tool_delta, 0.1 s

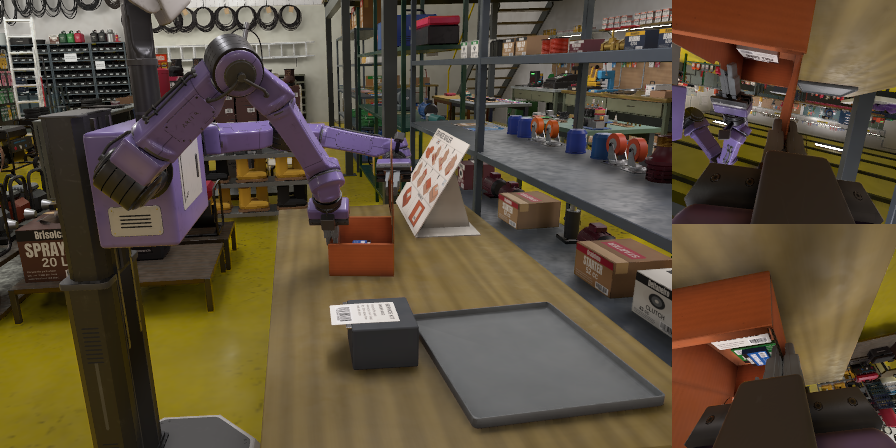R -23 416 1288, 5 87 50, -100 0 9, 6. L 138 319 1399, -15 34 -93, 99 -1 -16, 8. Base. Camera 486, -1 28 96, 100 3 0

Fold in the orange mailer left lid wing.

R503500506500500500494 L500502502499500499492 B500500500
